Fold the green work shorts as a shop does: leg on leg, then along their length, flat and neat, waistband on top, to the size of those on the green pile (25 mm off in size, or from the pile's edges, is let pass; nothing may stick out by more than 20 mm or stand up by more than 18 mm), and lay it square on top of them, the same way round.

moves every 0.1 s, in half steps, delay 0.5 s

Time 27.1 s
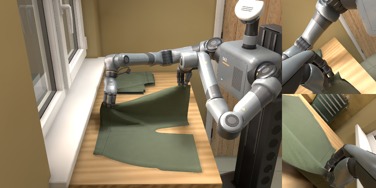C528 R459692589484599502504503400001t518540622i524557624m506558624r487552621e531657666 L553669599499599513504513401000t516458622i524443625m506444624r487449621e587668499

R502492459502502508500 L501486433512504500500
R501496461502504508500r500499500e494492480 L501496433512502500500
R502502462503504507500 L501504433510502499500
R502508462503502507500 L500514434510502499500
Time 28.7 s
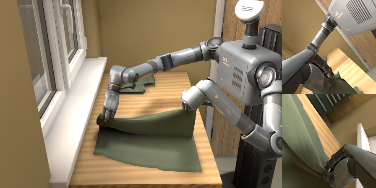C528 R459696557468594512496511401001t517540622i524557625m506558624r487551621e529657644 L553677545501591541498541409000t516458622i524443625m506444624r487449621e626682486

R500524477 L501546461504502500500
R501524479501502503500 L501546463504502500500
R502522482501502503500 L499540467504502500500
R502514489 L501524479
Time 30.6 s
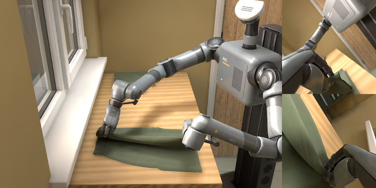C528 R459707546464592516492514401001t517540622i524557625m506558624r487551621e531660632 L554698524503586551495551414000t516458622i524443625m506444624r487449621e632686488

R498514485505500499500 L501530468510500499500e497486489
R498514485505500499500 L502530466510500499500e494492494
R499512486505502499500 L503532469512500500500e490500501
R500512488505502499500 L502532473512500500500e488496500
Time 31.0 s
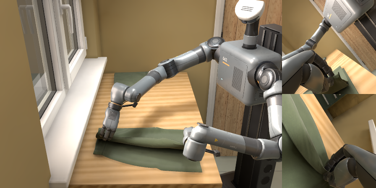C528 R459710542465592519492517402001t517540622i524557625m506558624r487551621e532658626 L554704518503584554495555416000t516458622i524443625m506444624r487449621e633685487

R498512487505500499500 L503530476512500500500e487490494
R499512490 L502524478510500499500
R500504496503500499500 L502514485505500499500
R499500502
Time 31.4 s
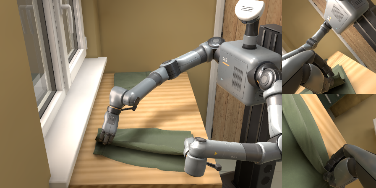C528 R459713539467592522492521403001t517540622i524557625m506557624r487551621e535656617 L554711511503579561496561421000t516458622i524443625m506444624r487449621e631683486

hold
hold
hold
hold
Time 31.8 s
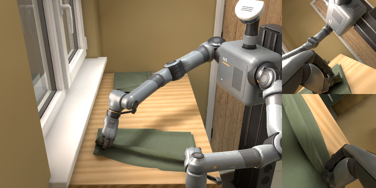C528 R459716537468591525492524403001t517540622i524557625m506557624r487551621e540652607 L555716507503574567496567426000t516458622i524443625m506444624r487449621e629682486

hold
hold
R500500500497500501500t504532483m500489495
R499500497496500500500t502521491i499489495m500496498r499506501
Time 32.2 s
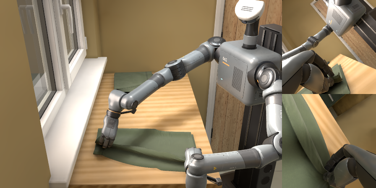C528 R459715537468591525492524403001t517540622i524557625m506557624r487551621e540652606 L555716507504574567496567426000t516458622i524443625m506444624r487449621e629682486

R500502496496500500500t500497499i501506499m500509500r499511500
R501502494495500501500t499479501i502518500m500517500r498522501
R501502494493500500500t499475501i502519500m500518500r499516500
R500500496493500500500i501515500m500512500r499510499
R501500494493500500500t500492500i501505500m500504500r499506499
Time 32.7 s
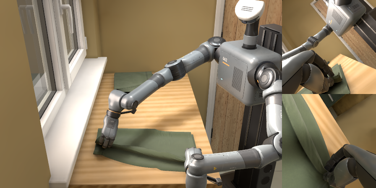C528 R459715537468591524492523403001t517540622i524557625m506557624r487551621e539653608 L555716507504574567496567426000t516458622i524443625m506444624r487449621e629682486

R500502496492500502500
R500500496492500502500
R500500496493500500500
R501502494493500500500
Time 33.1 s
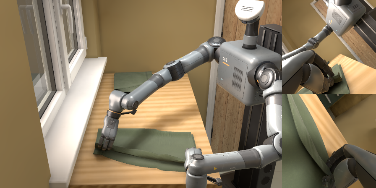C528 R459716536468592520492519402037t517521623i526574624m506574624r485571622e538655611 L555716507504574567496567426000t516458622i524443625m506444624r487449621e629682486

R501502494493500500500
R500500496493500500500
R499500497
R499500497497500501500
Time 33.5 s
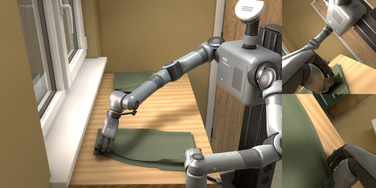C528 R459716535467593515491513401043t517517623i526576624m506576624r485576621e537657614 L555716507504574567496567426000t516458622i524443625m506444624r487449621e629682486

hold
hold
hold
R502494501t500496500i500504500m500504500r500504500 Lt505474487i499517492m500508496r500498500
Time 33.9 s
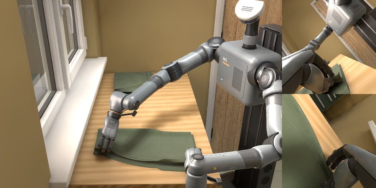C528 R459716533467594510491508401043t517517623i526576624m506576624r485576621e536658616 L555716507504574567496567426000t516458622i524443625m506444624r487449621e629682486

R502488501498500499500 Lt502495497i500502498m500495500r499487501
R502484501 L501498498t501520502i502484500m500483500r498477501
R503482502497500498500 L499498497t500529502i502477500m500480500r498474500
R504478500r500501500 L499496497497500501500t500531502i502478500m500481500r498483499
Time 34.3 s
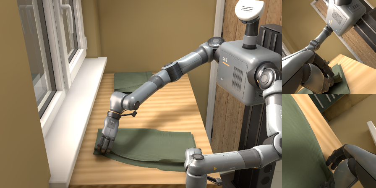C528 R459716533466594510491507401043t517517623i526576624m506576624r485576621e536659616 L555716507504574567496567426000t516458622i524443625m506444624r487449621e629682486

R504478500497502498500 L500496496t500516500i501489500m500490500r499491499
R503474502497504498500 L501496494497500501500t500505500
R507474504497504498500 L500496493r500499500
R511470509498506496500 L500494493497500501500t500499500
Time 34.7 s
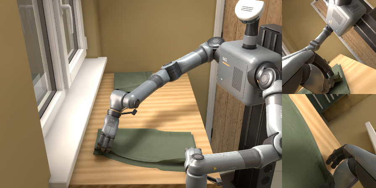C528 R459713533467594508491505401050t517513623i527580624m506580624r484580621e535659618 L555715506503574567496567426025t517472623i526431624m506430624r485428622e629682486

R511468516496510495500 L501494491496500500500
R514464523497514493500e487500544 L502494485496498500500
R520462529496516491500e487500548 L502492478496498500500
R521462534496518491500e490504550 L501492472493498500500
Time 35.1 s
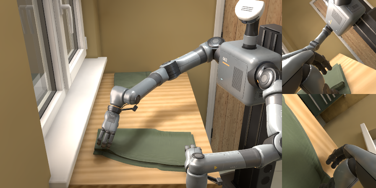C528 R461707533468595506489503401051t517513623i527580624m506580624r484580621e534659622 L555715505503576565496565424051t517487624i527420624m506420624r484420621e629682485

R520466536496520491500e493506550 L499490471493498500500e497476486
R522470537496520491500 L501488475493498500500e502472482
R523474535496520491500 L501486479491498499500e505474484
R523478535498522492500 L498482485490494501500e511478486
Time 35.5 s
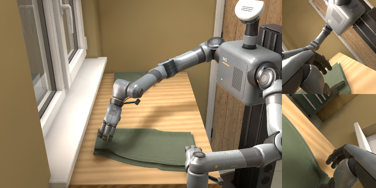C528 R464700538474596507480501402051t517513623i527580624m506580624r484580621e531659631 L555713502503578563497563422050t517486623i527420624m506420624r484420621e629680484

R524480538498522492500 L496478488490490501500
R525484539497520493500 L495474490488486500500
R525484539497522493500 L493470489488482500500
R525484539497522493500 L491466492488478500500
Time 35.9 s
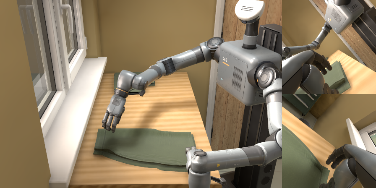C528 R469693546481598507465500406051t517513623i527580624m506580624r484580621e530661642 L555711496502581558498558419050t517486623i527420624m506420624r484420621e629675481

R524488541497522493500 L490464494488478497500
R525490539497522493500 L489462495488478497500e527486493
R525492539497520493500 L488464497489476498500
R524494538496520495500 L487464499489476498500
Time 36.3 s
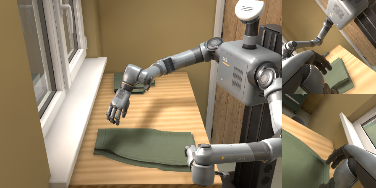C528 R474689554487599507450499414051t517513623i527580624m506580624r484580621e531663651 L553706493496586551506551414050t517486623i527420624m506420624r484420621e633671478

R523496535498518496500 L488466500489478498500
R513496522499512497500 L493478500494486499500
L497494501498496499500
L498500499
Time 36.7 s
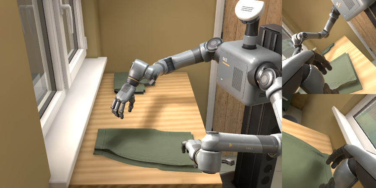C528 R480687563493600506436500423051t517513623i527580624m506580624r484580621e533666659 L550698492490590541522543412050t517486623i527420624m506420624r484420621e640667476

R501502498
hold
hold
hold
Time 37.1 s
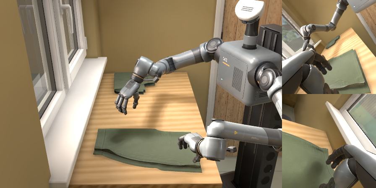C528 R483686568495600504429500429051t517513623i527580624m506580624r484580621e534667663 L548693491487593535532538413050t517486623i527420624m506420624r484420621e643664475

B502500495
R498500499 B508500481
R497500501 B514500462
R493504503 L493502503 B518499450
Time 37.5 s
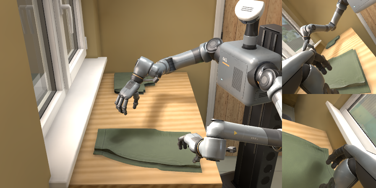C528 R483686568495600505429500429051t517513623i527580624m506580624r484580621e534667663 L548693491487593535532538413050t517486623i527420624m506420624r484420621e643664475

R494504506 B518499451
B514499465
B506500486
R509494494 L509498494
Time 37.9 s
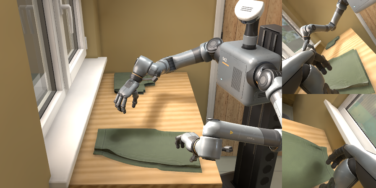C528 R479685574495600505426500433051t517513623i527580624m506580624r484580621e534667667 L541693495488592536527538412050t517486623i527420624m506420624r484420621e634664474

hold
L503498499
hold
hold
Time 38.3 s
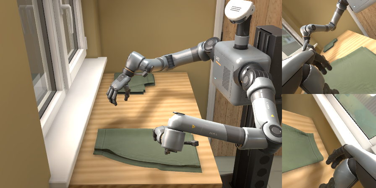C528 R470686592496600505419500442051t517513623i527580624m506580624r484580621e537667677 L522694506493593537517538409050t517486623i527420624m506420624r484420621e613664474

hold
hold
hold
hold
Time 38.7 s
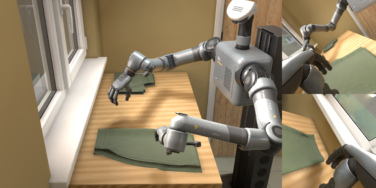C528 R471686589496600506419500441051t517513623i527580624m506580624r484580621e536667676 L524693504492593537518538409050t517486623i527420624m506420624r484420621e615664474

R493504496498502499500t500498500i500502500m500502500r500503500 L496500502498492499500t500503500i500498500m500498500r500498500
R490506489498506499500 L492500502497484498500
R489508487499506497500m500502500r500502500 L490498501496480500500t500502500r500498500
R488508485498506496500 L487498502496478500500
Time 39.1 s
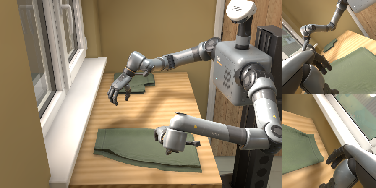C528 R471686590496600506419500441051t517513623i527580624m506580624r484580621e536667676 L524693504492593537518538409050t517486623i527420624m506420624r484420621e615664474

R485510486497508498500 L484500504497476498500
R485512486497508498500 L481500507497476498500
R485512486497508498500 L478498510494476499500
R485512486497508498500 L475500510495476497500
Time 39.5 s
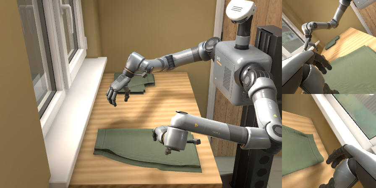C528 R470687588497600505418501443054t516512623i527582624m506582624r484583621e536668673 L522693505490593534527536411054t517489623i527418624m506418624r484418621e617663474

R485512486498508496500 L470500510495476497500
R485514486498508496500 L468498511495474497500
R483516485497508498500 L464498513496474495500
R485516486498508499500 L463498515494474494500
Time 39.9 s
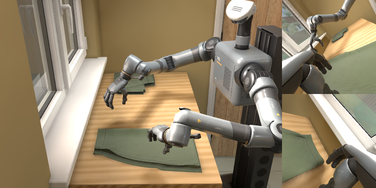C528 R466690585500600503414501448054t516511623i527582624m506582624r484583621e534668669 L518693506486595528543532416054t517489623i527418624m506418624r484418621e620661473

R485516486497506498500 L460500515494474494500e479482496
R485516486497506498500 L457500516496476495500e473484498
R487516487498506499500 L455500517496476495500e464492501
R487518487498506499500 L454500519495476492500e462502505
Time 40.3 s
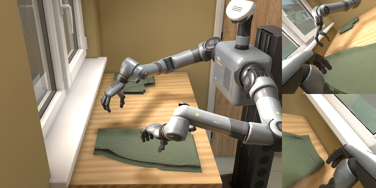C528 R463693581503600501411503454054t516511623i527582624m506582624r484583621e533669665 L511693508485596522560527424054t517489623i527418624m506418624r484418621e618659472

R486520489497508498500 L452498517495476492500
R487520487497508498500 L451498519495476492500
R486518489498506499500 L447500522497476493500
R488518488498506499500 L443502524498476492500
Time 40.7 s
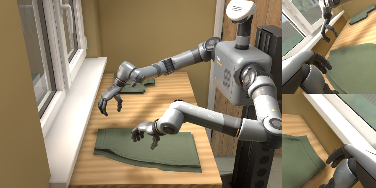C528 R460696578504600499409503458054t516511623i527582624m506582624r484583621e533669661 L501694511486598515574521436054t517489623i527418624m506418624r484418621e612656472

R487520490498506499500 L436508529499476490500
R487522490498504499500 L430514534499476490500
R487522490498504499500 L425518539499476490500
R489522491499506497500 L424522540500478488500
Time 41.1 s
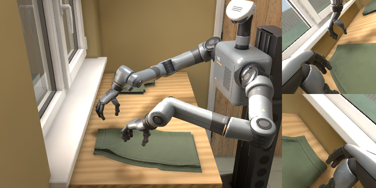C528 R457701575506600497407504463054t516511623i527582624m506582624r484583621e533670656 L490694515490599510586514450054t517489623i527418624m506418624r484418621e601658475

R491520492 L425526539500480488500
R491520492498504499500 L430528534499482490500
R491520492498504499500 L438530528500484493500
R491520495498504499500 L445532520499488495500
